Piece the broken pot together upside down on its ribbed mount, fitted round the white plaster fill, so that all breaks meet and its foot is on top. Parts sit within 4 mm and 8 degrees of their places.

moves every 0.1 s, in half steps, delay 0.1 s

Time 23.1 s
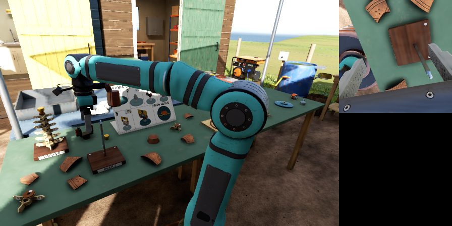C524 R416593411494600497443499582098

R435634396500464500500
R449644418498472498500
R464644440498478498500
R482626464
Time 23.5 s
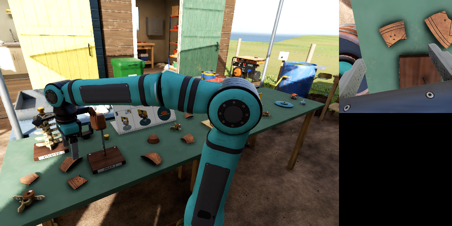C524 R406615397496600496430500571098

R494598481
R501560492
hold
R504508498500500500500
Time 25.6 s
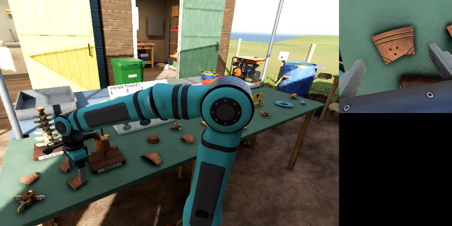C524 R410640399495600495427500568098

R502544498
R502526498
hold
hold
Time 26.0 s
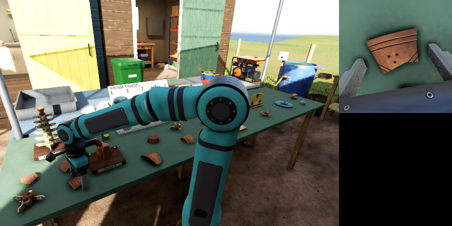C524 R410646399495600495427500568098

hold
hold
R500496498500500500460
R500496498500500500460
R502498500500500500466
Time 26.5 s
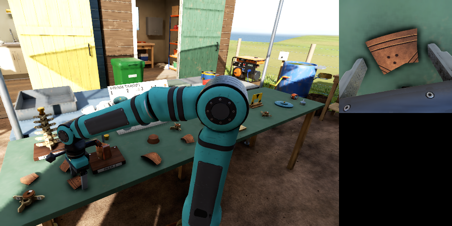C524 R410646399495600495427500568075

R502498500
hold
hold
R504484496
R507460495498500500500
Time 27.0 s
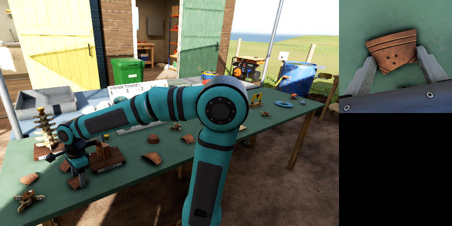C524 R410646399495600495427500568063

R524428485492500501500
R550400469486500502500
R583384463477496504500
R608376466471492505500
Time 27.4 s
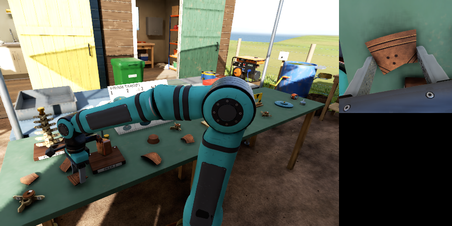C524 R414635396495599491427503569063

R623378482469486509500
R633382503468480513500
R630390523474476517500
R622402542478474520500
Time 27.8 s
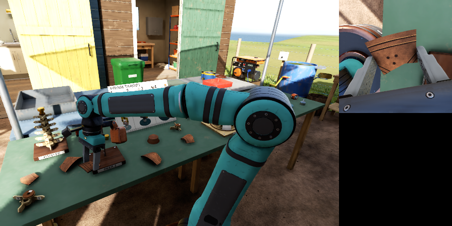C524 R433615394491596474422509562063

R612414557483474522500
R601426570489472525500
R594434579495472528500
R589444586499472530500
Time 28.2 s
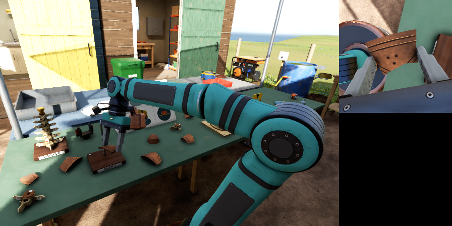C524 R451602403483591463413504549063

R586450594503474530500
R585456600507474531500
R585464606511474531500
R588468612512476534500
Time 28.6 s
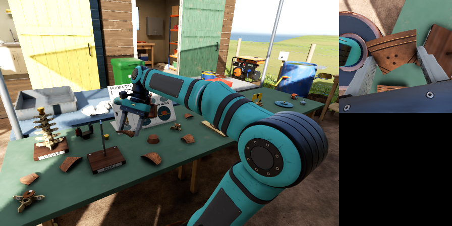C524 R464594418473588460407487535063

R594474617516476534500
R599478622520476534500
R607484623524476535500
R615490626526476535500
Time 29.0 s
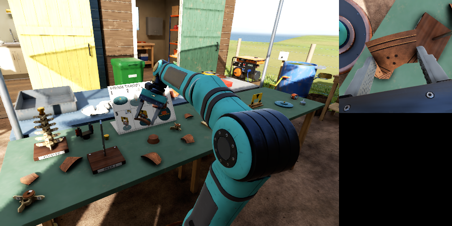C524 R478589437461585463408467521063

R623494626530476536500
R631502625534478534500
R637506622537480530500
R642512617539482529500
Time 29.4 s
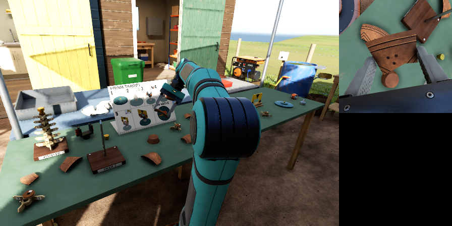C524 R497588457449581471415447502063

R647516611541482527500
R649520605543482525500
R654524598546484523500
R657528592546484519500
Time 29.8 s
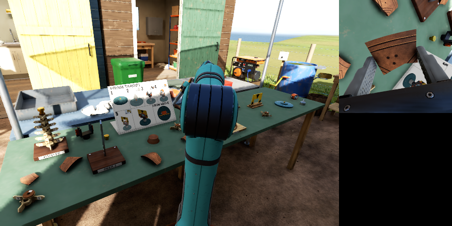C524 R520591475439577483425436481063

R659532586548486517500
R660538580551488516500
R663542575551488512500
R663546569551490510500
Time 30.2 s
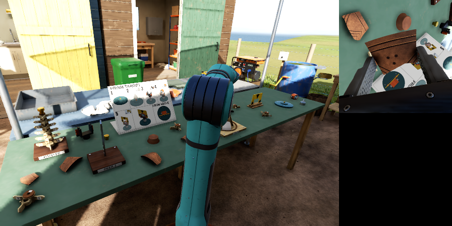C524 R545596489431573498435437458063

R666548563554492506500
R666552559554494504500
R667556555556494502500
R667562553557496498500
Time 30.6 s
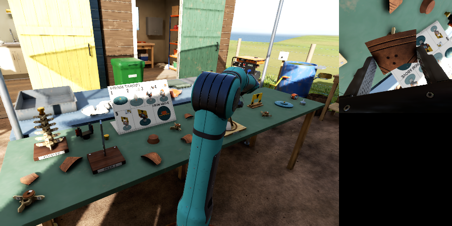C524 R570603499428567515440449438063

R665566551557498496500
R666570549557500492500
R658576548555502490500
R645580550554504488500
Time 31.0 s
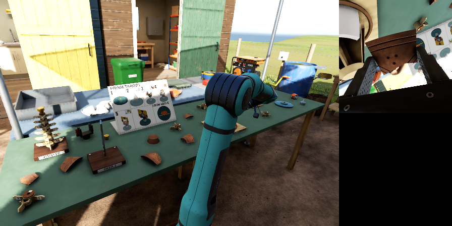C524 R596613508428560534441472425063

R617580549547504489500
R573572546535504492500
R534556536523504494500
R509534523
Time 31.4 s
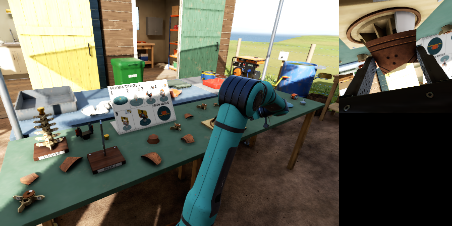C524 R614626516431553550438494421063

hold
hold
R500500498
hold
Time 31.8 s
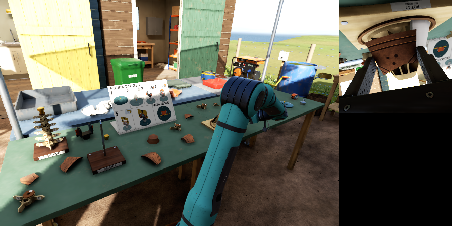C524 R614629518433552552438497422063

hold
hold
hold
R498498496
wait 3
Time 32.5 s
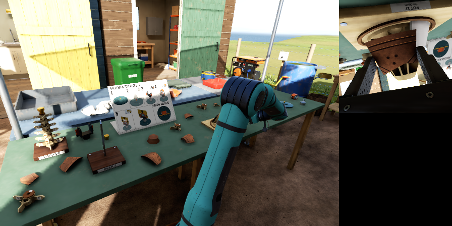C524 R614629518433552552438497422063

R492504503504500504500
R481510510507500509500
R472518519509500511500
R469518523511500513500
R472516519509500511500
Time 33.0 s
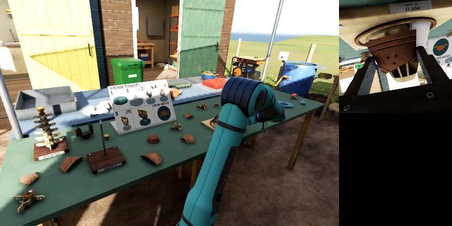C524 R611631520431548554438497422063

R476512515
R485508508504500504500
R492506503
R496506500
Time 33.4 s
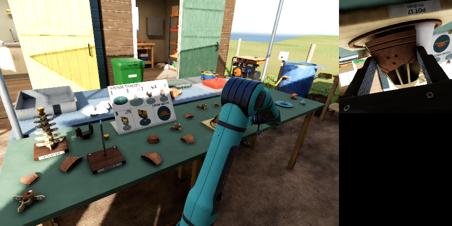C524 R607634523429543555438497422063

R498506498
R500504498
R500504498
R500502498
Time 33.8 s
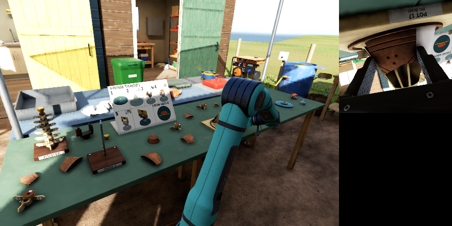C524 R607635523428543555438497422063

R498500498500500500510
hold
hold
hold
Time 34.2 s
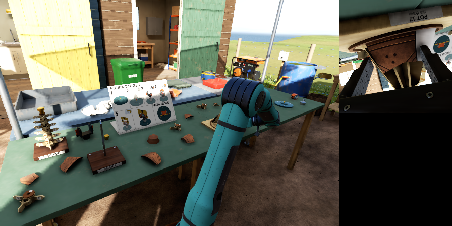C524 R607635523428543555438497422073

hold
hold
R511472489500500498500
R514442483498500498500
R495398489492498495500
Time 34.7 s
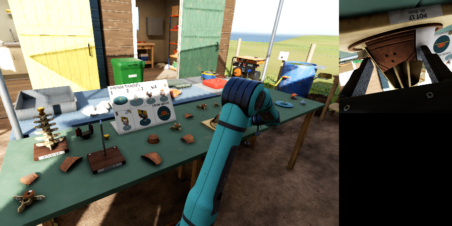C524 R608633522428543555438497422073

R462366502487496494500
R422350513479496492500
R395346518475496491500
R377352516473498491500
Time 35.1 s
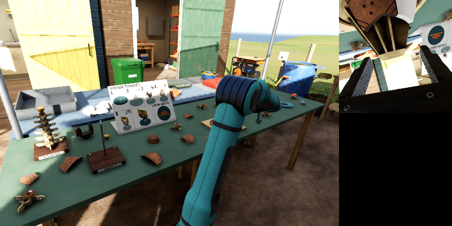C524 R599611523429551549439491421073

R368360513473500493525
R358368508473502493500
R351374501471502493500
R346380495471504491500
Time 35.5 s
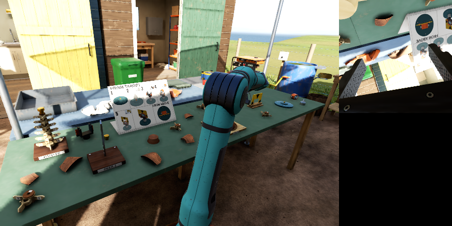C524 R577590525432562539438481423098

R341388486471508491500
R337396480469510490500
R334400473469512490500
R331408467469514490500
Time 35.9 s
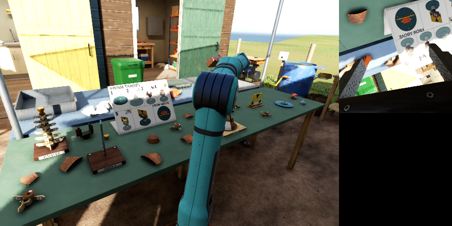C524 R551573523438572530434472431098

R329414461469518490500
R326422450469520490500
R327430444469524490500
R326440438469526490500
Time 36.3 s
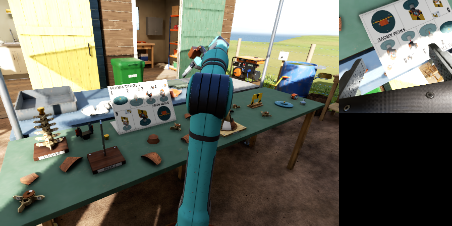C524 R523560516446581523425465444098

R324448434469528488500
R323458428471530489500
R323468424471532489500
R324478418473536489500
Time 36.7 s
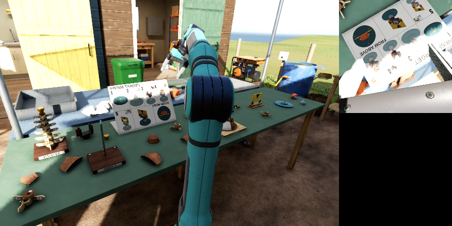C524 R495553506455588517415463464098

R324490414473538487500
R327502410473538487500
R327514408475538487500
R331528407477538487500
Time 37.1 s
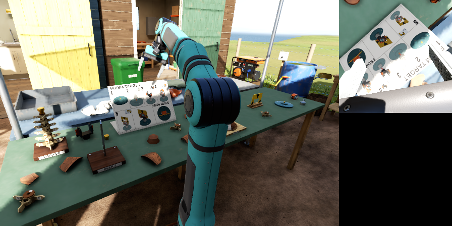C524 R467553492465593512407467488098

R334540405479536488500
R338552403481536486500
R342562402481534486500
R346574398483532486500
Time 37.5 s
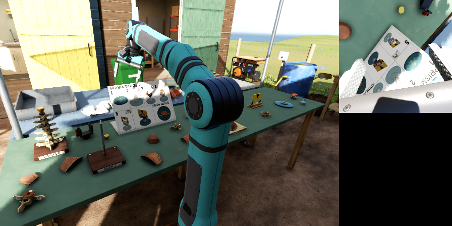C524 R440560477475597508404474511098

R353582397485530486500
R359590394487528487500
R365596392489526487500
R374604389491524487500
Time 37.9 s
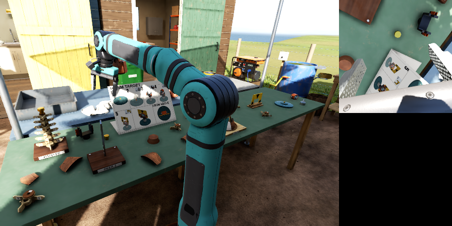C524 R417574460484599505405484528098

R380612388491524487500
R390618385493522487500
R398624386493520487500
R408634387493516487500
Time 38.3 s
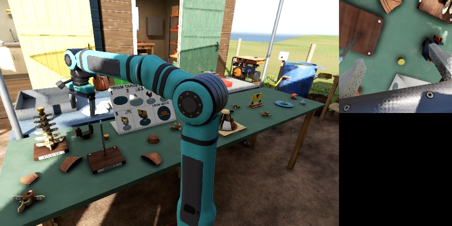C524 R399592442492600503409492541098

R420642390493514487500
R436652404495512489500
R455652420495510491500
R476634447
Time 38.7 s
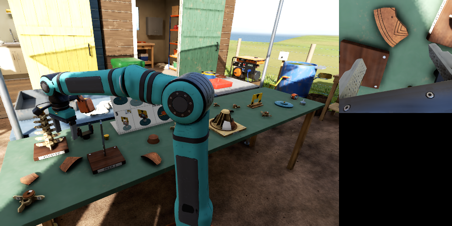C524 R387615426499600501412499548098

R491606471
R499564488
R502532496
R502510498500500500500
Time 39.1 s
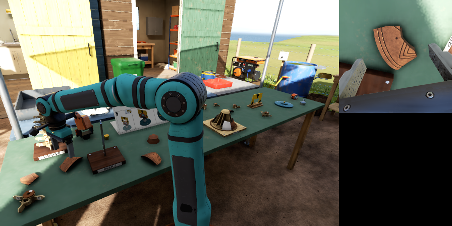C524 R386629422500600500413500549098

hold
R502498500
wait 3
R504498502
hold
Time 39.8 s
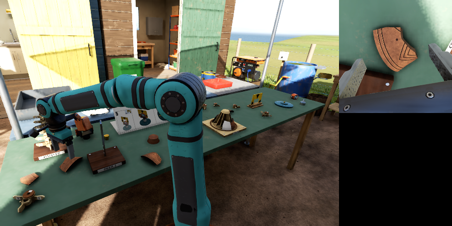C524 R386630422501600500413500549098

hold
R504498500
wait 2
R509514511500514500500
R514532522500524502500
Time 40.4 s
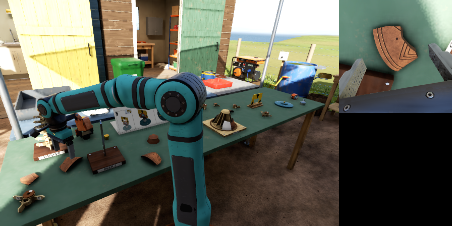C524 R386630423501600500413500549098

R515558524500528502500
R514574520500522502500
R509574511
R506560505500506500500
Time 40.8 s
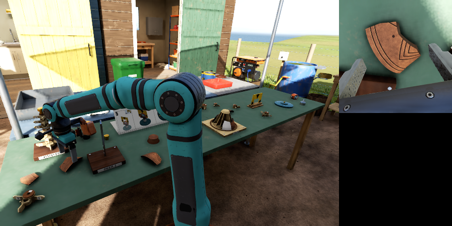C524 R388639426500600500420500560098

R502536500
hold
hold
R502498500
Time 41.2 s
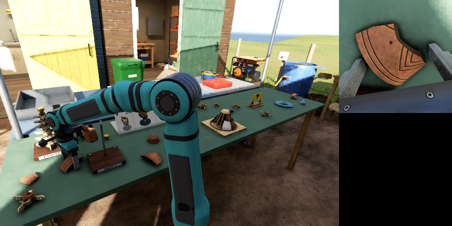C524 R388646426500600500421500561098

hold
hold
R502496500500500500463
hold
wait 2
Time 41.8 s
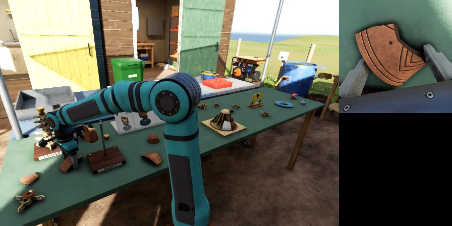C524 R388645427500600500421500561067

hold
hold
R500486498500500500495
R498462498
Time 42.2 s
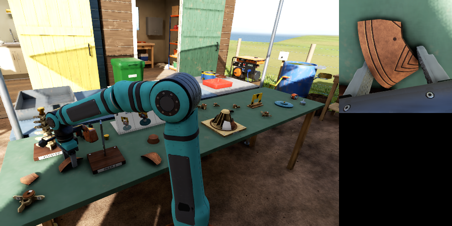C524 R388645427500600500421500561064

R488448481498490502500
R473448455491472505500
R470462444491466505500
R478478459
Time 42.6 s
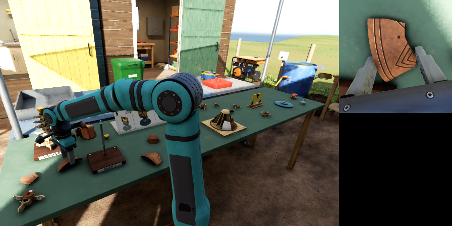C524 R385639423499600498416500555060

hold
R501494494498496502503
hold
hold
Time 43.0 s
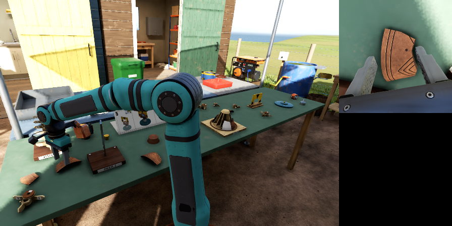C524 R383637419498600496412500548063

hold
R502470500500500500525
R502444500
R506418505504506498500
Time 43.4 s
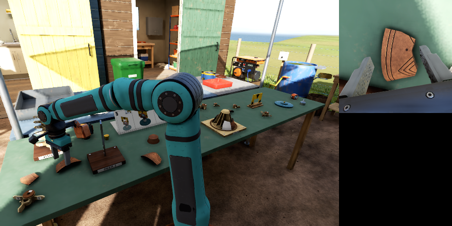C524 R383635419498600496412500548088

R509420509509512495500
R509458509509512495500
R505504507
R504524502
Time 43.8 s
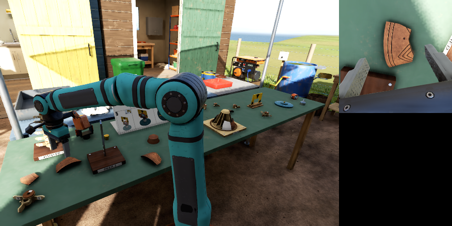C524 R384625420500600499415500552088

hold
hold
hold
hold
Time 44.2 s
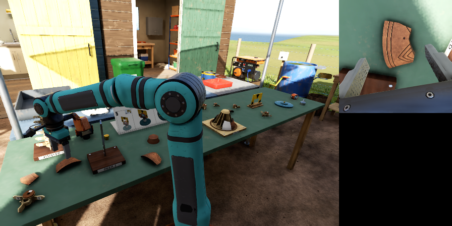C524 R384628420500600500415500553088

R504520504500506500500
R505544509502510500500
R505570509502510500500
R505582507500508500500
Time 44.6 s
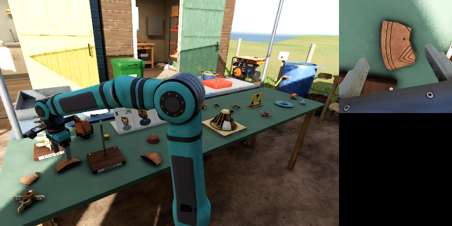C524 R384634421500600500417500556088

R504576502
R504558500
R502534500
hold
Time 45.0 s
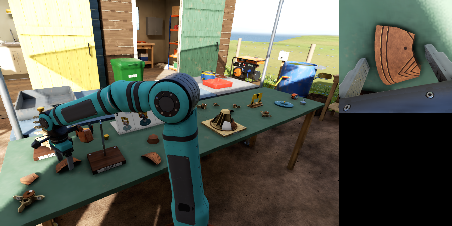C524 R385645422500600500418500558088

R502504500
hold
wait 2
R502498500502500500460
R502498500502500500460
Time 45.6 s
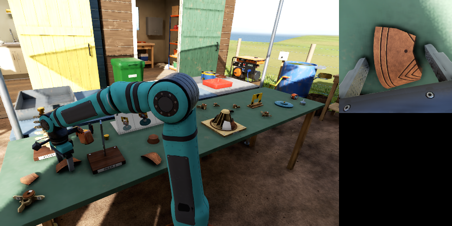C524 R385646422500600500418500558088

R502498498500500500460
hold
hold
hold
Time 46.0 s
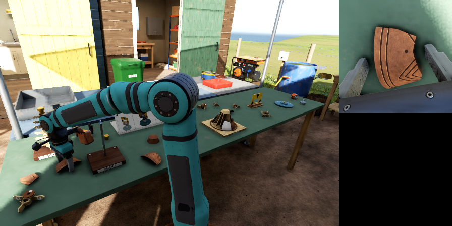C524 R385646421501600500418500558067

R502496500500500502476
hold
R500484498500498502500
R495458491500492502500
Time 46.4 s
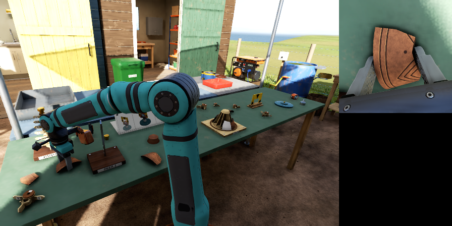C524 R385645421500600500418500558058

R483438474502474504500
R466428448503446510500
R456434427502420514500
R455450418504402517500
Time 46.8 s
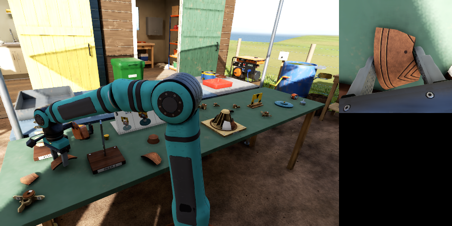C524 R380636415496600501407496537058

R464466424506394517500
R473478435508392517500
R485486450508390515500
R498492466511390513500
